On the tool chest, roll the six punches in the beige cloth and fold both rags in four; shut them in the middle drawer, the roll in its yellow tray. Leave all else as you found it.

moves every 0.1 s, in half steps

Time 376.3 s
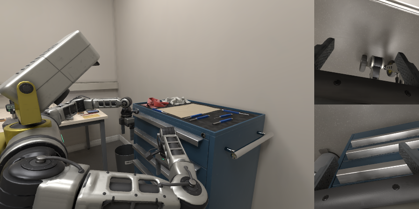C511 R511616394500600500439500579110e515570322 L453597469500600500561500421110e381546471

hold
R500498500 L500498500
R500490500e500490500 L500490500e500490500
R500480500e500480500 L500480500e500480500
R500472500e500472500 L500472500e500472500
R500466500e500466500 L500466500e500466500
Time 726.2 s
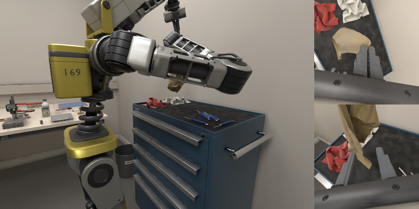C511 R527492458523542587597496476035e551502356 L530445484524587544596471504002e454430479

R488464530527516504500 L517504491501472499500
R492476520517510503500 L510502496501482499500
hold
hold
hold
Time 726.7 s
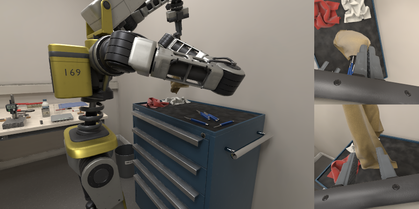C511 R525488461529534590595500470035e550504363 L532445483520586547595471514002e459431474

R500500500
hold
hold
hold
hold
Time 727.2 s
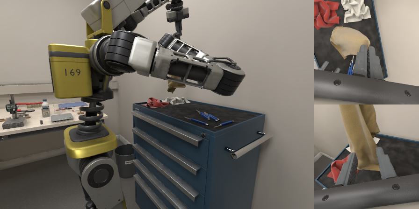C511 R525488461528534590595500470035e550504363 L532445483520586547595471514002e459431474

hold
hold
hold
hold
hold
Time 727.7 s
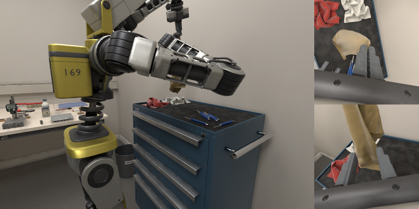C511 R525488461528534590595500470035e550504363 L532445483520586547595471514002e459431474

hold
hold
hold
hold
hold
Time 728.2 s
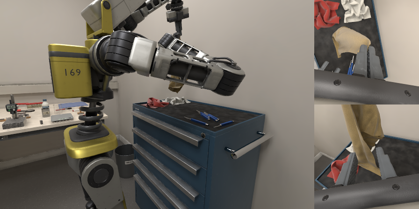C511 R525488461528534590595500470035e550504363 L532445483520586547595471514002e459431474

hold
hold
hold
hold
hold
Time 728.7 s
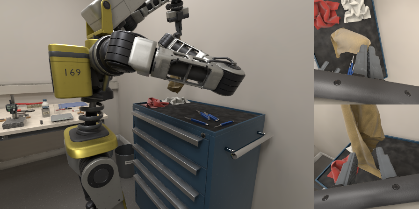C511 R525488461528534590595500470035e550504363 L532445483520586547595471514002e459431474

hold
hold
hold
hold
hold
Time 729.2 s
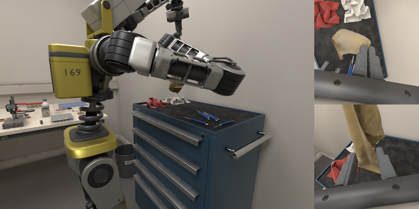C511 R525488461528534590595500470035e550504363 L532445483520586547595471514002e459431474

hold
hold
hold
hold
hold
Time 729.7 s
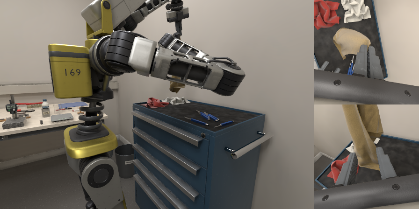C511 R525488461528534590595500470035e550504363 L532445483520586547595471514002e459431474

hold
hold
hold
hold
hold
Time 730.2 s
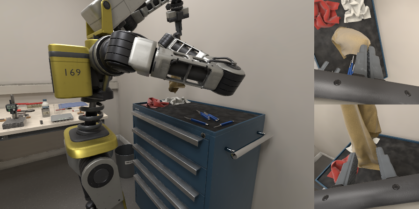C511 R525488461528534590595500470035e550504363 L532445483520586547595471514002e459431474

hold
hold
hold
hold
hold
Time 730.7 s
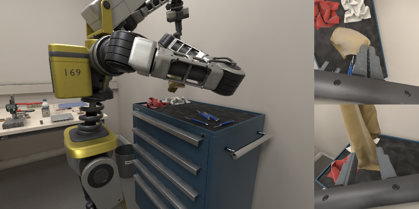C511 R525488461528534590595500470035e550504363 L532445483520586547595471514002e459431474

hold
hold
hold
hold
hold
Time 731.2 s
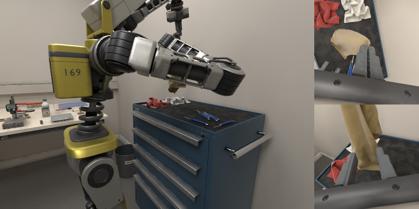C511 R525488461528534590595500470035e550504363 L532445483520586547595471514002e459431474

hold
hold
hold
hold
hold
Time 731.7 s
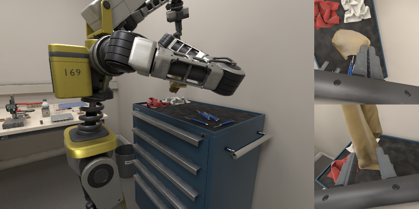C511 R525488461528534590595500470035e550504363 L532445483520586547595471514002e459431474

hold
hold
hold
hold
hold
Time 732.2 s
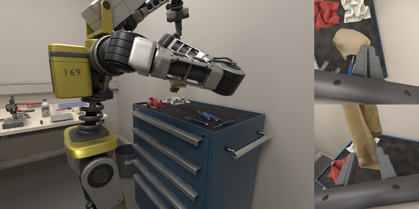C511 R525488461528534590595500470035e550504363 L532445483520586547595471514002e459431474

hold
hold
hold
hold
hold
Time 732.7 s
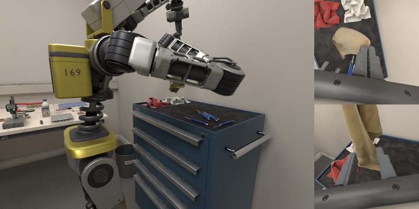C511 R525488461528534590595500470035e550504363 L532445483520586547595471514002e459431474

hold
hold
hold
hold
hold
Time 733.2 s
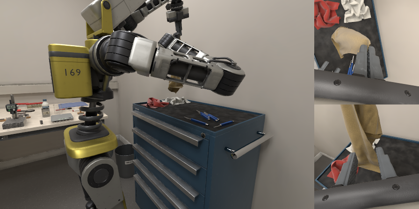C511 R525488461528534590595500470035e550504363 L532445483520586547595471514002e459431474

hold
hold
hold
hold
hold
